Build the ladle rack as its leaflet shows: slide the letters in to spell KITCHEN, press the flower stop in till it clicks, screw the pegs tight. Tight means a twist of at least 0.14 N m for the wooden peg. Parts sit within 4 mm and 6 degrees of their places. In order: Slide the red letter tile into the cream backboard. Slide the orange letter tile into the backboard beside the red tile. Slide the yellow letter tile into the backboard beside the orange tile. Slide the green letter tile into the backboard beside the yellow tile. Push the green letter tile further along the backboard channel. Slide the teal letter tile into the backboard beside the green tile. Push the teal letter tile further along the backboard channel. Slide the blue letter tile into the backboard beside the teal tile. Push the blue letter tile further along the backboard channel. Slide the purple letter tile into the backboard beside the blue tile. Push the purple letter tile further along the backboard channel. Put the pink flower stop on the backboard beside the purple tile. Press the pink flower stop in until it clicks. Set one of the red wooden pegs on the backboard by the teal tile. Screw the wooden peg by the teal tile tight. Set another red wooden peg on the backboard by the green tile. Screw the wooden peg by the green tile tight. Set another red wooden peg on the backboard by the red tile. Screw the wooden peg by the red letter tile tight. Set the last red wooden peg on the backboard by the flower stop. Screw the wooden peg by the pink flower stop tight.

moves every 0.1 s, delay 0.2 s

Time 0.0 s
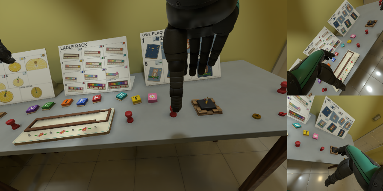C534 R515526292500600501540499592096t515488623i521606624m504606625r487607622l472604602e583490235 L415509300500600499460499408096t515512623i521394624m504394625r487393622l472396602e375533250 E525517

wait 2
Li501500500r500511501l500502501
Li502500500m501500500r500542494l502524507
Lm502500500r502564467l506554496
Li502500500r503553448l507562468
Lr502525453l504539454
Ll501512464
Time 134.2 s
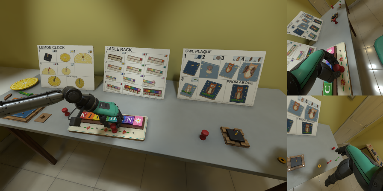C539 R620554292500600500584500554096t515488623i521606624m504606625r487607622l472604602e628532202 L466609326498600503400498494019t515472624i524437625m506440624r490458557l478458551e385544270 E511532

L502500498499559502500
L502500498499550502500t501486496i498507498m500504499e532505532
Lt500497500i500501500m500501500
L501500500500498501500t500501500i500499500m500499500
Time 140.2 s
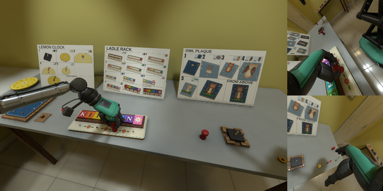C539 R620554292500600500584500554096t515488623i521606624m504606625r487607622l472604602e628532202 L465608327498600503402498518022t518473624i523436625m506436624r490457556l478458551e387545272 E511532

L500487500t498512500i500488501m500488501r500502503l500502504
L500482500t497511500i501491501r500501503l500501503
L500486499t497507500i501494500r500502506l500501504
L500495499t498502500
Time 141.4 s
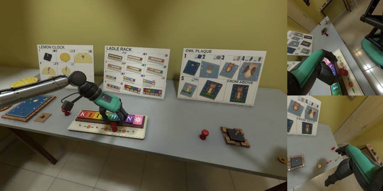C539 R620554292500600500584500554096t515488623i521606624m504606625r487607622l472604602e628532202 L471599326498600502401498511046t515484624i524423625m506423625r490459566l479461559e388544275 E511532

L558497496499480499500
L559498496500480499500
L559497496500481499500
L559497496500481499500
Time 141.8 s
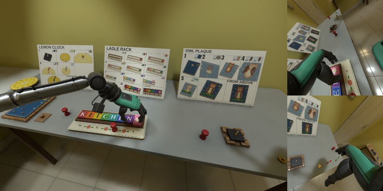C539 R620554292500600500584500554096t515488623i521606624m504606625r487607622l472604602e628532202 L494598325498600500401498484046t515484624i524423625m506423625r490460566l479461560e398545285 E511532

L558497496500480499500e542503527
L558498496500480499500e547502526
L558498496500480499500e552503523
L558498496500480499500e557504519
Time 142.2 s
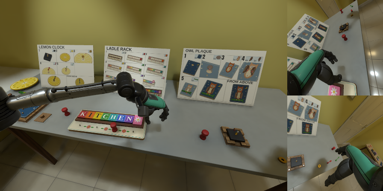C539 R620554292500600500584500554096t515488623i521606624m504606625r487607622l472604602e628532202 L518597323498600499409498458046t515484624i524423625m506423625r490460566l479461560e415546297 E511532

L558498496500480499500e561504515
L558499496499481500500e564503510
L557501496499481500500e566503504
L552504496500482500500e562503498
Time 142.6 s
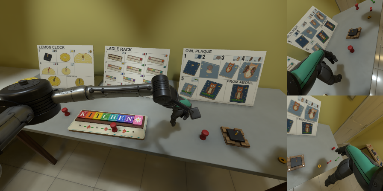C539 R620554292500600500584500554096t515488623i521606624m504606625r487607622l472604602e628532202 L541596322500600498424498435046t515484624i524423625m506423625r490460566l479461560e440547303 E511532

L544511496500484500500e554505494
L530516497500489500500
L516518499500494500500
L505513500
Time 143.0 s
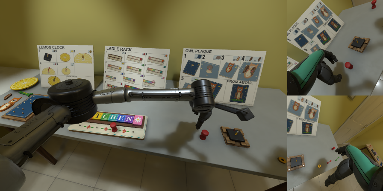C539 R620554292500600500584500554096t515488623i521606624m504606625r487607622l472604602e628532202 L561599320500600497441497419046t515484624i524423625m506423625r490460566l479461560e461549302 E511532

L501505500
hold
hold
L502505497501500500500
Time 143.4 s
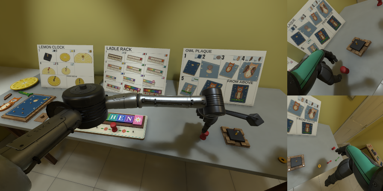C539 R620554292500600500584500554096t515488623i521606624m504606625r487607622l472604602e628532202 L564603320500600497444497418046t515484624i524423625m506423625r490460566l479461560e464551301 E511532

L503510494
L503515494501500500500
L501516497t500497500i500503500m500502500
L500514499t500492500i500508500m500508500
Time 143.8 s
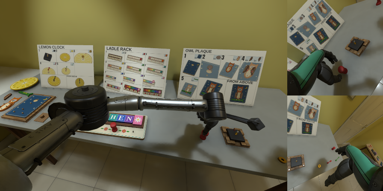C539 R620554292500600500584500554096t515488623i521606624m504606625r487607622l472604602e628532202 L565606318500600498443498418046t515484624i524423625m506423625r490460566l479461560e464553300 E511532

L500510499t500488500i500512500m500512500
L500506500t500489500i500512500m500512500
L500504500t500490500i500506500m500505500
Lt500497500i500505500m500505500
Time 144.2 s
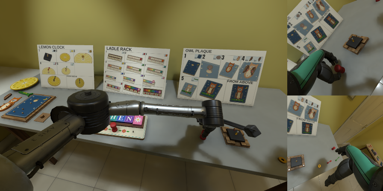C539 R620554292500600500584500554096t515488623i521606624m504606625r487607622l472604602e628532202 L565611318500600498443499418025t515474624i524434626m506434625r490460566l479461560e465555299 E511532

Lt500497499i499503499m500501499
Lt501491497i499507498m500504498r500500497l501500498
Lt502484495i499508497m500505497
L499498500r500500497l501500497
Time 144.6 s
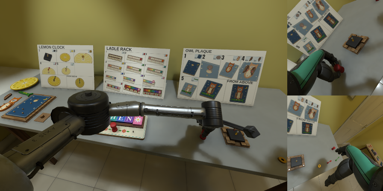C539 R620554292500600500584500554096t515488623i521606624m504606625r487607622l472604602e628532202 L565612318500600498443499418021t515473624i524436626m506437625r490460565l479461559e465555299 E511532

L498487500t502483495i499510497m499507498r500500497l501500497
L496473500r500500497e495486505
L486461501t501489497i498508498m500504499r500500497l500500498e485480508
L473457503r500500497l500500498e472480510
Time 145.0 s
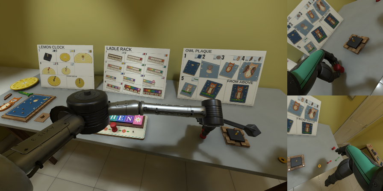C539 R620554292500600500584500554096t515488623i521606624m504606625r487607622l472604602e628532202 L564607318500600498443499418019t515471624i525436625m506438624r490460561l479461556e464553300 E511532

L459462504i498509498l500500498e459484509
L450471505500500500500t502487496i498510497m500505498r500499498l500499498e451488506
L444480506t502485496r500499498l500499498e445491502
L442486506t502484495i498511496m500506498e443494497
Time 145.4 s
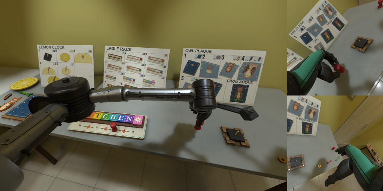C539 R620554292500600500584500554096t515488623i521606624m504606625r487607622l472604602e628532202 L550592320501600499444499417019t515471624i524436626m506438624r491460559l479461553e449546304 E511532

L441491506i498511497r499499499l500499499e442496492
L441493506e442496487
L440497506499498501500e444497483
L440498506500493501500r500498499l500499499e448497479
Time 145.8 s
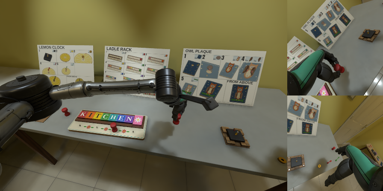C539 R620554292500600500584500554096t515488623i521606624m504606625r487607622l472604602e628532202 L526588322501600499444499417019t515471624i524436626m506438625r490459557l479459552e425544301 E511532

L440500506500484501500e455496478
L440500506499477501500
L440501506499473501500
L440500506499471501500
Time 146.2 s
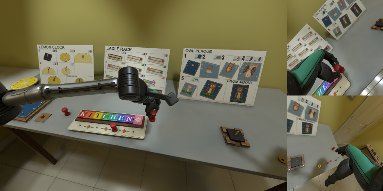C539 R620554292500600500584500554096t515488623i521606624m504606625r487607622l472604602e628532202 L502587324501600499461499408019t515471624i524436626m506438625r490457556l478458551e406542292 E511532

L440501506499471501500
L439502505499471501500e473494474
L439503505500471501500e476492474
L440504506500471501500
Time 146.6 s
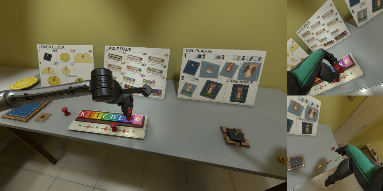C539 R620554292500600500584500554096t515488623i521606624m504606625r487607622l472604602e628532202 L478587327501600498500498400019t515471624i524436626m506438625r490457556l478458551e393541281 E511532

L441509506499471502500
L443514506499472502500
L450521505499474501500
L460526504500476501500
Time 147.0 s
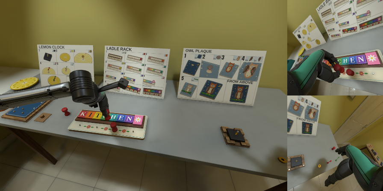C539 R620554292500600500584500554096t515488623i521606624m504606625r487607622l472604602e628532202 L454590330501600498539498408019t515471624i524436626m506438625r490457556l478458551e385540271 E511532

L476527502500481501500t502486496m500504498
L489524501500486501500t502488497i498510497m500503499
L497514500500493501500t502489497
Lt502489498i498509497
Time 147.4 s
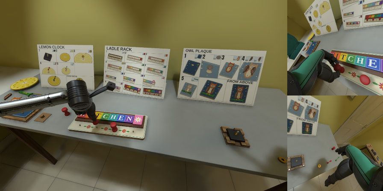C539 R620554292500600500584500554096t515488623i521606624m504606625r487607622l472604602e628532202 L443601331501600498563498422019t515471624i524436626m506438625r490457556l478458551e384542269 E511532

Lm500503499
hold
L501501500
L502505499503500501500
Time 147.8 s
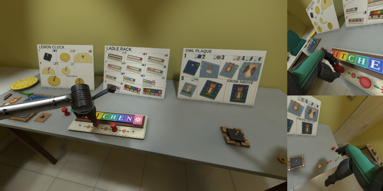C539 R620554292500600500584500554096t515488623i521606624m504606625r487607622l472604602e628532202 L443602331500600498565498424020t516472624i524436626m506438625r490457556l478458551e385543270 E511532

L503509497505500502500
L502508497504500501500
L499505499
L497504500
